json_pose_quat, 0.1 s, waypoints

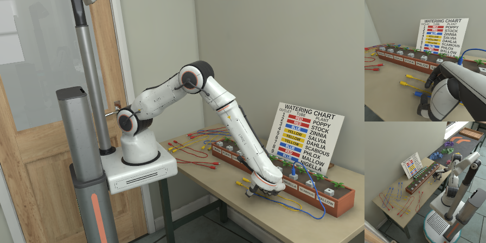R 461 -258 824, -12 55 -83, 96 28 5, 9, tips 25 45 154, 25 89 156, 9 62 105, -14 57 93, -30 56 84. Base. Camera -225 -1194 1558, 36 87 -33, 91 -41 -10
{"arm": {"position": [0.461, -0.258, 0.824], "rotation": [0.222, -0.566, -0.770, -0.194], "gripper": 0.009, "thumb": [0.025, 0.045, 0.154], "index": [0.025, 0.089, 0.156], "middle": [0.009, 0.062, 0.105], "ring": [-0.014, 0.057, 0.093], "little": [-0.030, 0.056, 0.084]}, "base": [0.000, 0.000, 0.000]}

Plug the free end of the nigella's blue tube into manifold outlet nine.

{"arm": {"position": [0.457, -0.240, 0.811], "rotation": [0.216, -0.554, -0.777, -0.209], "gripper": 0.007, "thumb": [0.025, 0.047, 0.153], "index": [0.026, 0.085, 0.154], "middle": [0.009, 0.062, 0.104], "ring": [-0.014, 0.058, 0.092], "little": [-0.030, 0.055, 0.083]}}
